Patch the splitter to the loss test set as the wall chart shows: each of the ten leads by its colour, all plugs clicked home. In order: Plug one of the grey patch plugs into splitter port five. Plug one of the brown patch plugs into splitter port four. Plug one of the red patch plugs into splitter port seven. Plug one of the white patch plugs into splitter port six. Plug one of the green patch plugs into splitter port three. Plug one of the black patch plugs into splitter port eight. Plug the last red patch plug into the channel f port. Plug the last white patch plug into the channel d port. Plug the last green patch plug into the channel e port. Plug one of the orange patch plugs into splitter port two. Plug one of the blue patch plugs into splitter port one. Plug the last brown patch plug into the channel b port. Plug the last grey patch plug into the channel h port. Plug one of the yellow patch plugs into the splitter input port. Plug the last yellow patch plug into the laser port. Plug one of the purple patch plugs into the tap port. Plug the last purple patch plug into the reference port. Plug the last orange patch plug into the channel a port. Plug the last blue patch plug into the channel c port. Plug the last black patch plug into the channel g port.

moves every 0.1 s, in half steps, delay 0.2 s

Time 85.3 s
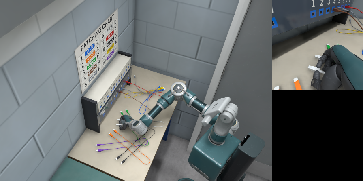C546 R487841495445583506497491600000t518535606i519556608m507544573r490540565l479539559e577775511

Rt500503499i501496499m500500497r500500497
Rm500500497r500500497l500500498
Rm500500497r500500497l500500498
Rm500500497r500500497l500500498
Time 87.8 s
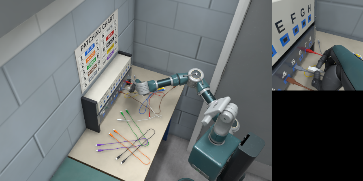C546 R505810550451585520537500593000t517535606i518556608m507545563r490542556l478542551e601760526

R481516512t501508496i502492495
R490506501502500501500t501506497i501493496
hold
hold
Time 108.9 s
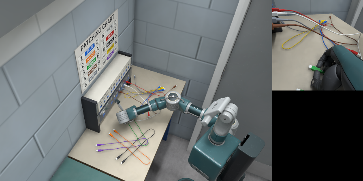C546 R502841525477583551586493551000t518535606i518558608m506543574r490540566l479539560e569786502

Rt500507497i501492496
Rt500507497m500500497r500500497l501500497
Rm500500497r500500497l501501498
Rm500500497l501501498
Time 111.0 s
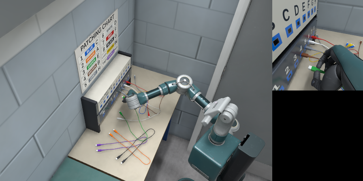C546 R494812530455585528542492591000t518535606i518556608m506545563r490543556l478542551e584763515

Ri501493496
hold
hold
hold
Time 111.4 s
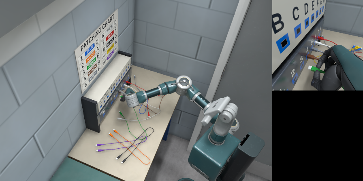C546 R491814532455585527540492591000t518535606i518556608m506545563r490543556l478542551e583766516

R487500506499498502500
R477502512498496503500
R482502506
R494500499
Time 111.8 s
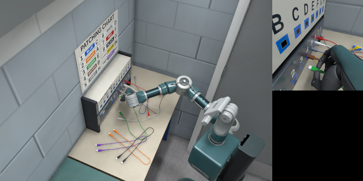C546 R491814533454585527540492591000t518535606i518556608m506545563r490543556l478542551e583766515

R499498497500498500500
hold
hold
R499498497
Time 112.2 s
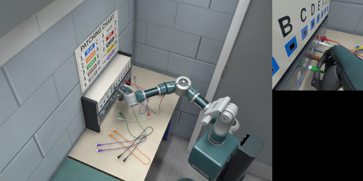C546 R488815534453584526538494592000t518535606i518556608m506545563r490543556l478542551e582767515

R497498498
R495498497
R496498500
R496498500
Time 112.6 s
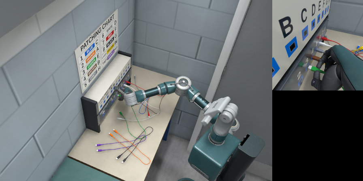C546 R488814534453584525538494592000t518535606i518556608m506545563r490543556l478542551e582767515

R496498500
R497500498
Rt501508496i502492495
Rt501509496i502491495
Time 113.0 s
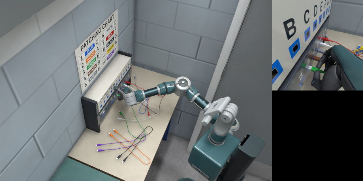C546 R487814535453584525538494592000t518535606i518556608m506545563r490543556l478542551e581767514

Rt501511495i502489494
Rt502512494i502488493
Rt502514493i503487492
Rt502516491i503485490
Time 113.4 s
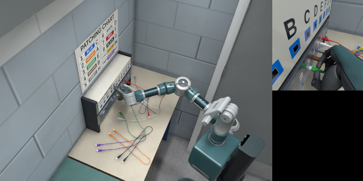C546 R487814535453584525538494592000t518535606i519556608m506545563r490543556l478542551e581767514

R497500498500502500500t503521487i505480486
R495500497t503522486i505480485
R494500499500502500500i505479485
R494500499500504500500
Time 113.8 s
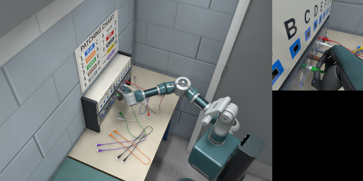C546 R487814535453584526539494592000t518535606i519556608m506545563r490543556l478542551e581767514

R491500499
R491500499500502500500i505479484
R491500499500502500500
R488500500500502500500
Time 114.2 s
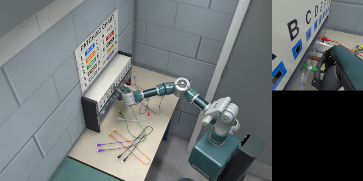C546 R486814535454584527541494591000t517536606i518556609m506545563r490543556l478542551e579767512

R488500500
R488500500
R488500500
R489500498
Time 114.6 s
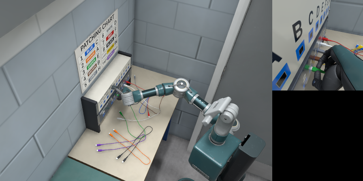C546 R486814535454585528543494590000t516536606i518556609m506545563r490543556l478542551e578768511

hold
hold
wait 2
R495498497500500500500
R497498498
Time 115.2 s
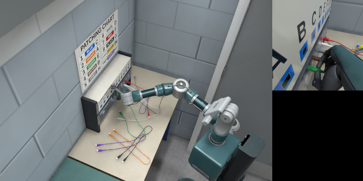C546 R485814535454585528543494590000t516536606i519556609m506545563r490543556l478542551e577768511

R499498497
R502498497
hold
Rt506522486
Rt505518489i504482487
Rt505514493i503486491m500501499r500501499l500501499
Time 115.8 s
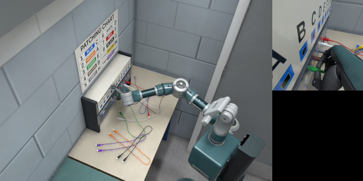C546 R485814535454584528543494590000t516536606i519556609m506545563r490543556l478542551e578767511

Rt504512494i503488492
Rt503508496i502492495
R499498497507500497500t500503499i501497499m500499500r500499500l500499501
R500498496513500494500t499500500i500501500m500499501
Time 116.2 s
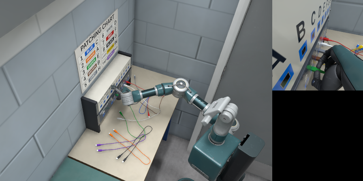C546 R485814535454584527543494590000t518536606i518556609m506546562r490544555l478543550e578767511

R500498496513500494500t499498500
R500500496510502495500t500498500i500502500
R499498497508502495500t500497500i500502499
R502496497507500497500t500496500i500504499
